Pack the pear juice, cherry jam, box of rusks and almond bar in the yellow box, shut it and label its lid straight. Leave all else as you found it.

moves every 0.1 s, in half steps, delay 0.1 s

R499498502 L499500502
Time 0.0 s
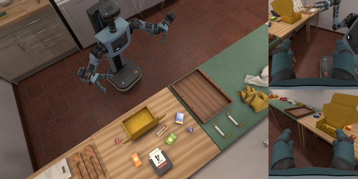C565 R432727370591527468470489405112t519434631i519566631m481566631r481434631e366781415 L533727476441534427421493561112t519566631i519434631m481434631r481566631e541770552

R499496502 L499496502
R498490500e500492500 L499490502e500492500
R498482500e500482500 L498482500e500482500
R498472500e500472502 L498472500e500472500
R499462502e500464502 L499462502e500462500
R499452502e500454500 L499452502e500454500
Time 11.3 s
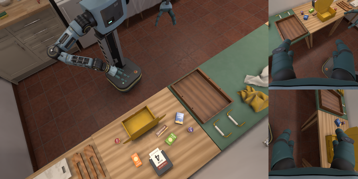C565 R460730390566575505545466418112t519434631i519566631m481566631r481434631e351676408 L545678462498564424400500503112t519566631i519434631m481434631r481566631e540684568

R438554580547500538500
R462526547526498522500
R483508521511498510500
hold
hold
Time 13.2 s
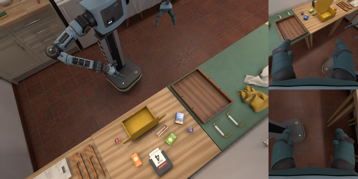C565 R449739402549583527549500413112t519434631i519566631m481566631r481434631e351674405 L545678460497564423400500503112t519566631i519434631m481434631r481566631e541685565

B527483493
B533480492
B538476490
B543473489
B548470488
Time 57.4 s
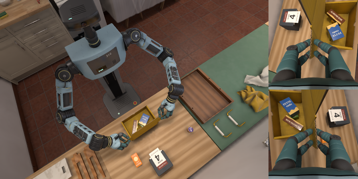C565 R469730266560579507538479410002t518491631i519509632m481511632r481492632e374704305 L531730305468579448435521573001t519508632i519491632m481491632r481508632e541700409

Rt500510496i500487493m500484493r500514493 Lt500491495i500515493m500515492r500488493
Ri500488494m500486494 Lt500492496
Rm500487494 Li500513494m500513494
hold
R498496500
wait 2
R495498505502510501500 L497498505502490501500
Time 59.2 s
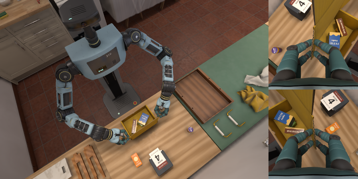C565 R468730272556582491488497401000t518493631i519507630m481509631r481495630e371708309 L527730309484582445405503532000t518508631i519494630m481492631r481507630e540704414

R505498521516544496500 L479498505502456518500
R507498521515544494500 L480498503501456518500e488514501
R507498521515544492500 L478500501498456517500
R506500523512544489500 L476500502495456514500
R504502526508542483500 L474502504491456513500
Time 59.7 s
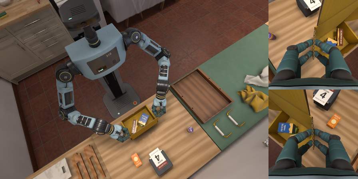C565 R469730275554582482457509410000t518493631i519507630m481508631r481494631e373712313 L523730310493582443400491500000t518508631i519494630m481493630r481507630e537707414

R503506528501540479500 L472506511484458510500
R500510533494538475500 L470510514477462506500
R497514536489534472500 L469514518469466502500
R495518538483530467500t500510495i500491496m500487494e455528573 L470518520463470499500
R491522537479522466500e447522584 L471522524458476496500
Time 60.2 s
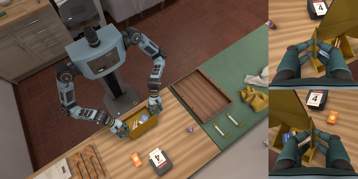C565 R469732281559572464435516425000t518493631i519507630m481508630r481494631e367719325 L518732312507572431405484473000t518508631i519494630m481493630r481508630e530714423

R489526538475516465500e443518593 L471526526457482494500i500509496m500511495
R486530534471510466500e444512597 L474528527456490488500
R484534533467504467500e447508602 L476532527457496484500
R483536531464500470500i500492497m500488496r500513494e458506605 L480536526458500480500
R485538529462498472500e474506612 L480538526459502477500t500492496i500506497m500508497r500491496
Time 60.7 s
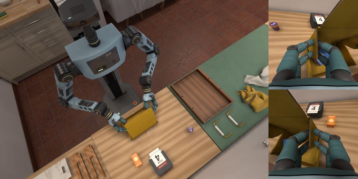C565 R467736288570547446433519429000t518492631i519507630m481507630r481493631e356721345 L513736317519547414407481469000t518509631i519495630m481494630r481508630e517719440

R485536524466498478500 L481534523466502478500t500497499i500502499m500503499r500497499
R488530519473498482500 L485530520473502482500t500501500i500499500m500499500r500501500e391518544
R493522514483500490500 L491520513t500503500i500497500m500497500r500503500e416514525
L492510510492500494500t500505500i500495500m500495500r500505500e446506516
L489498521t500510499i500488500m500489500r500510500
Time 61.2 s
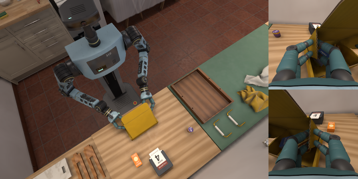C565 R464742292575526439435513425000t518493631i519507630m481507631r481493631e356722361 L510742321522526406404487473003t518511632i519492630m481491630r481510631e500722449

L481490538t500508499i500487500m500488500r500508500
Ri500493497r500514493 L476484553503502495500i500492500m500490500
L477482557507504488500t500502500m500496500r500503500
L487488545515506480500
L499496529522508472500m500501500e563476513
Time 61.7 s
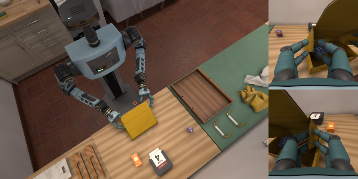C565 R464742292575525439435512425000t518493631i519507630m481507631r481493631e356722362 L506740330522527406404492475023t518520631i519481630m481478630r481519631e498717458

L508500515527510466500r500501500e581478496
L513502509529512466500i500499501m500501501e583480485
R500500500500498498500 L510502508529512466500e571482480
L508502506529512466500
L503500505529514466500
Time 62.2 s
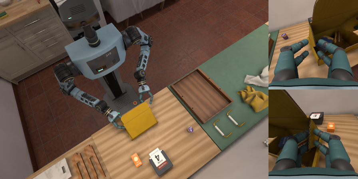C565 R464742292575525439435512425000t518493631i519507630m481507631r481493632e356722362 L507740333523539411403520483024t518520631i519480631m481479631r481520631e513713455

L501500504530514466500
L497498503529514466500
L494496501529514466500
L488494503529514466500
Rt500511494m500489495r500515492 L484492502529514466500
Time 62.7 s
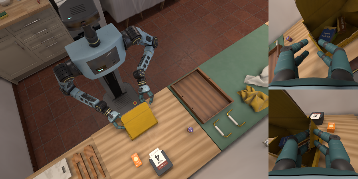C565 R464742292576525440436512425000t518493631i519507630m481507631r481493632e356722362 L507740334526551418411546500024t518520631i519479631m481480631r481520631e521713449

L480490501529514466500
L475488498529514466500e502522450
L468484496529514466500
L462482495527514466500
L454476491527516466500
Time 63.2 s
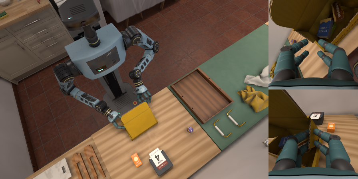C565 R464742292576525439436512425000t518493631i519507630m481508631r481493631e356722362 L503738334533560427427565520024t518520631i519479631m481480631r481520631e520718439

L446470489527516466500
L434462484527516466500
L422452478525518467500
L416436470518518466500e443524378
L416422461514518467500e437514372
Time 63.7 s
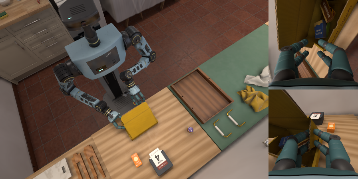C565 R464742292576525439435512425000t518493631i519507630m481508631r481493631e356722362 L490730330540564434448575541024t518520631i519479631m481480631r481520631e510725419

L432410451505516472500e425508391
L456408447500514477500e414506421
L482422453496512483500e427506455
L502442467493508489500e447504478
L510466481494504493500e472502495
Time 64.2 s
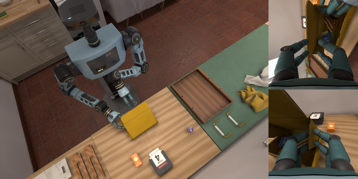C565 R464742292576525440436512425000t518493631i519507630m481508631r481493631e356722362 L479713320544558432468581549024t518520631i519479631m481480631r481520631e494727402

hold
hold
L500498502
hold
hold
L503516495t500498500i500504499m500504499r500497499
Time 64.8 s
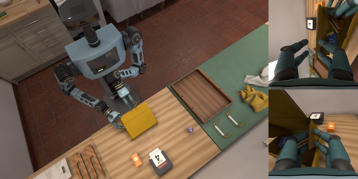C565 R464742292576525440436512425000t518493631i519507630m481508631r481493631e356722362 L480709318545556430470583547024t518520631i519479631m481480631r481520631e493727402

L506530490500502500500t500494498i500510497m500510497r500491497
L510540483t500498499i500505498m500505498r500496499
L515540478t500494498i500510497m500511497r500490497
L516538475498500500500t500498502i500501502m500502502r500499502
L515534478m500501502r500499502
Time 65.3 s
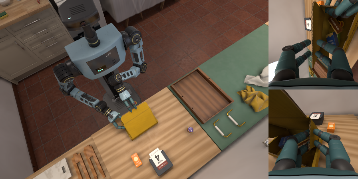C565 R464742292576525440436512425000t518493631i519507630m481508631r481493631e356722362 L482717314544556430471583547009t518514630i519489629m481489629r481512629e495727405

L511522487t500498501i500500502m500495502r500500502
Rr500516491 Lt500495500i500504501r500497501
L502502500t500494500i500505500r500496500
Lt500495500i500505500m500498500r500495500
Lt500495500r500495500
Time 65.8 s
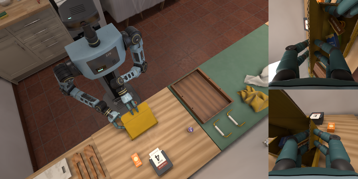C565 R464742292576525440436512425000t518493631i519507630m481508631r481494631e356722362 L483720312544556430470583547002t518509631i519490632m481484631r481509631e496727406

Lt500495500i500500499r500495500
Lt500497498i500506497m500505498r500496498
Lt500492495i500516492m500514494r500488493
R500500502 Lt500487493i500525487m500522490r500481489
Lt500486493i500527485m500520490r500480488
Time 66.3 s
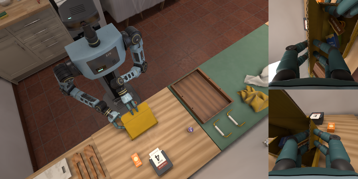C565 R464742292576525440436512425000t518493631i519507630m481508631r481494631e356722362 L483720312544556430470583547000t518506630i519491631m481490629r481505630e496727406

Rt500506497i500497499m500494498r500508496 Lt500487493m500517491
R499498504t500499500i500499500m500499500r500499500 Li500525486m500517492
R495498505t500498500i500502500m500502500r500498500 Li500524486
R494498508t500496500i500504500m500504500r500496500
R488494517t500490500i500511500m500511500r500489500
R477488533t500490500i500511501m500511500
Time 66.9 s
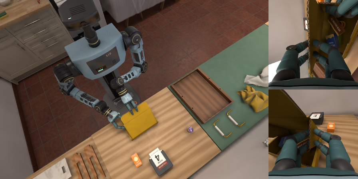C565 R464742292576525440436513425005t518489631i519510630m481512631r481490631e355722363 L483720312544556430470583547000t518505630i519492631m481491629r481505630e496727406

R465482548t500493500i500507501r500492500 L499498504497500497500
R454478561t500498500m500503500 L499500504492500494500
R442478548500502500500i500501500 L497500505485500491500
R428482516500502502500m500499500 L497502505481500488500
R431484470507502504500t500496500i500505500m500503500r500496500e432456457 L499502504476502485500
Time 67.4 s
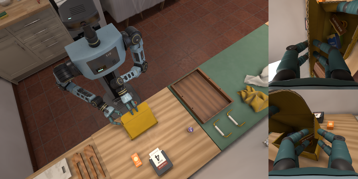C565 R455738302576525440435513425021t518481631i519519631m481520631r481481631e346714374 L483720312546550427473586543000t518505630i519492631m481491629r481505630e497727408

R451482428519504510500m500503500 L499504502473502482500
R486476403531502515500 L499504502473500482500
R517472395536498520500 L499506502473500482500
R539472401539494523500 L499506502473500482500t500488494m500519490e524496515
R550474413539490523500 L499508504473500482500
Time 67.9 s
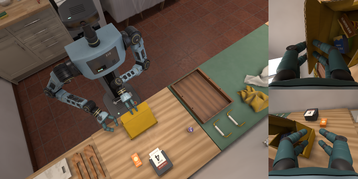C565 R449735285573542446434520428030t518477631i519523631m481523631r481477631e339707339 L483720312551530419484595525000t518505629i519491631m481490630r481505629e502727413

R560478425539488523500 L499510504473500482500
R565480438538484521500 L500510506471500483500
R575484452538480521500 L500510506471500483500
R580488465536478520500 L500510506471500483500
R585494478536478520500 L500512506473500482500m500520489r500482490
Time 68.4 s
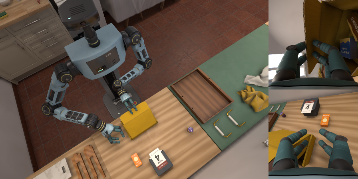C565 R462732270568566468437530428030t518477631i519523631m481523631r481477631e356703312 L482722313553507416496600506000t518505629i519491631m481490630r481505629e505726415

R588498490536478520500 L500512506473500482500
R592506504534476520500 L500512506472500480500
R593512516534476520500 L499514504470500481500
R592520528532476521500 L499514504471500483500
R592526539530476521500 L499514504471500483500
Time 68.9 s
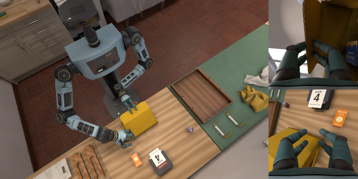C565 R481734270559581499444540428030t518477631i519523631m481523631r481477631e383703303 L482724314553483417509599486000t518505629i519491631m481490630r481505629e506726414

R586530546528476520500 L499512504473500482500t500489495i500526485
R575534551523478519500 L499512504473500482500
R556532550518484514500 L500512502473500482500
R535528543513490509500 L500514502473500482500
R517522535508494506500 L500512502475500484500
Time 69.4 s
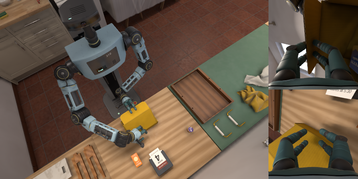C565 R497741280546586523450547427030t518477631i519523631m481523631r481477631e405700303 L482727314549461422521592467000t518505630i519491631m481490630r481505629e505726409

R500520531 L500510500478500485500
R494516524 L500510500488500493500
L500512500502500501500
L500514500519500510500
L500516500527500516500t500490495i500526484m500521488r500483491
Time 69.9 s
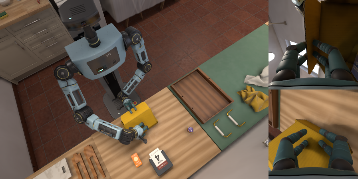C565 R498744285544586526450547427030t518477631i519523631m481523631r481477631e405701305 L482729314547451426526587459000t518505629i519491631m481490630r481505629e503726407

R499500502 L501516498532500519500
L505516495534500520500e512502522
L504514493532500519500
L504510493527500516500t500489495m500517490r500482490
L503508497522500513500t500494497i500513494m500508496r500490495
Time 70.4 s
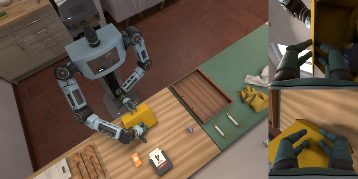C565 R497744285544586526450547427030t518477631i519523631m481523631r481477631e405701305 L482732313552475418513597479000t518506630i519493630m481493628r481506630e505726412

L499506502521500511500t500499500i500499501m500499501r500499500
Rr500499500 L498502507524500515500t500501500i500497501m500497501r500501500
Rr500499499 L496496509529500517500t500503499i500496500m500495501r500503499
L496490509534500522500t500511499i500490499m500488501r500512499
L496486507539500523500t500518500i500483499m500479501r500519500
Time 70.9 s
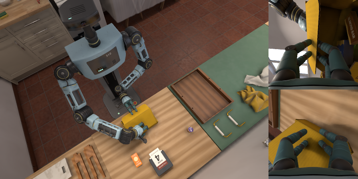C565 R497744285544586526450547427030t518477631i519523631m481523631r481477631e405702305 L482733314553495415502600496005t518509630i519487631m481488629r481508630e505727416

L496484507539500523500t500515501i500483499m500477501r500516501
Rr500500501 L494482510539500523500i500486499m500480500
L492482510537500524500i500492499m500495500r500504500
L491480513537500524500i500496500m500506501e477504491
L489480515537500524500i500503501m500510501e475504484
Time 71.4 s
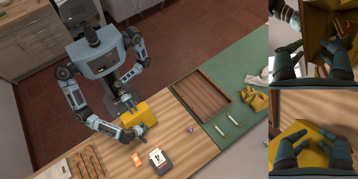C565 R497744285544586526450547427030t518477631i519523631m481523631r481477631e405702305 L481731316551529419485596524042t518525631i519467630m481465630r481525631e501728418

L490478517537500524500i500506501
Rr500501500 L490476517537500524500i500507501m500506500
L490474517537500524500
L491474515534500520500
L492478510525500516500m500501500
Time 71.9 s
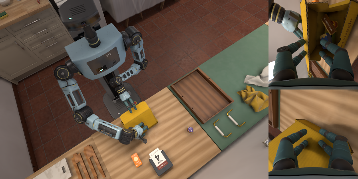C565 R497744285544586526450547427030t518477631i519523631m481523631r481477631e405702305 L479726319543558431469581549036t518526631i519473631m481474631r481526631e493729412

L494492508515500509500
R499500502498500499500 L496514509505500503500
R499500504495500497500 L498532509498500499500m500499500
R497500505495500497500 L498544507495500495500
R497500505493500498500 L499548502493500496500
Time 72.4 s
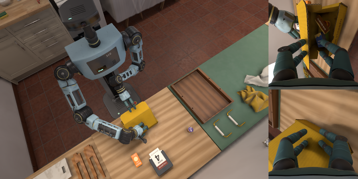C565 R497744285545586525451547427030t518477631i519523631m481523631r481477631e404702305 L478728321540565436465576555035t518526631i519474631m481474631r481526631e492729413

R497502505493500498500 L503548497493500496500
R497502505493500496500 L506546492493500496500
R497502505 L509546485493500496500e521498509
R497502505495498497500 L512542481493500496500
L515536478493500496500
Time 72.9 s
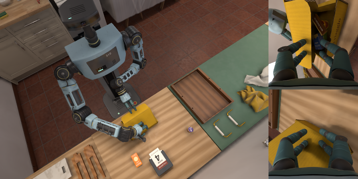C565 R497744285547586521451545425030t518477631i519523631m481523631r481477631e402703305 L479738319543560432468580551035t518526631i519474631m481474631r481526631e496729417

L514528480495500497500
L509516487
Li500499500
Lm500501500
hold
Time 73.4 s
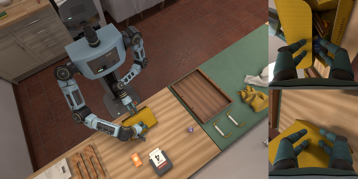C565 R497744285547586521452545424030t518477631i519523631m481523631r481477631e401704305 L480742316544557431470582548035t518526631i519474631m481474631r481526631e497729417

hold
R494502508488500493500e473508499 L498508507
R491504515476500485500 L493516512500498500500
R488504519470498481500 L489524515
R488506519471498483500 L491528515
R488508519471498483500 L493530512i500498501
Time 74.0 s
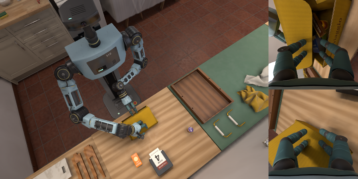C565 R496744287554583510455539419030t518477631i519523631m481523631r481477631e393707306 L479745318544557431470582548034t518526631i519475630m481475631r481526631e496729419

R490510517471498485500 L495530512m500499501
R490510517473498484500 L494530510m500498501
R490512517473498484500r500499500 L496528509i500496501
R490514517471498485500 L496530507i500496501
R489514515471500485500 L496530507m500497500
